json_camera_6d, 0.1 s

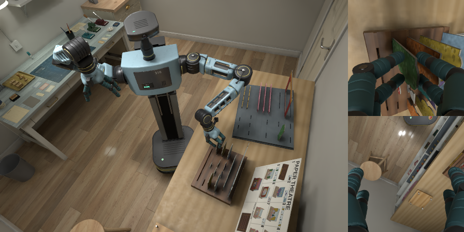R -303 -95 871, 13 60 79, 99 -15 -5, 112, tips 19 -66 131, 19 66 131, -19 66 131, -19 -66 131. L 244 153 1150, 44 68 59, 75 8 -66, 14, tips 19 21 131, 19 -10 131, -19 -9 131, -19 21 131. Base. Camera 1162, -13 -60 -79
{"right": {"position": [-0.303, -0.095, 0.871], "rotation": [-0.083, -0.789, 0.609, 0.988, -0.146, -0.053], "gripper": 0.112, "thumb": [0.019, -0.066, 0.131], "index": [0.019, 0.066, 0.131], "middle": [-0.019, 0.066, 0.131], "ring": [-0.019, -0.066, 0.131]}, "left": {"position": [0.244, 0.153, 1.150], "rotation": [0.494, -0.733, 0.468, 0.748, 0.084, -0.658], "gripper": 0.014, "thumb": [0.019, 0.021, 0.131], "index": [0.019, -0.010, 0.131], "middle": [-0.019, -0.009, 0.131], "ring": [-0.019, 0.021, 0.131]}, "base": [0.000, 0.000, 0.000]}

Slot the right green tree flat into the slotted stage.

{"right": {"position": [-0.303, -0.095, 0.871], "rotation": [-0.084, -0.790, 0.607, 0.988, -0.145, -0.053], "gripper": 0.112, "thumb": [0.019, -0.066, 0.131], "index": [0.019, 0.066, 0.131], "middle": [-0.019, 0.066, 0.131], "ring": [-0.019, -0.066, 0.131]}, "left": {"position": [0.243, 0.149, 1.145], "rotation": [0.494, -0.733, 0.468, 0.748, 0.084, -0.658], "gripper": 0.014, "thumb": [0.019, 0.021, 0.131], "index": [0.019, -0.009, 0.131], "middle": [-0.019, -0.009, 0.131], "ring": [-0.019, 0.021, 0.131]}, "base": [0.000, 0.000, 0.000]}
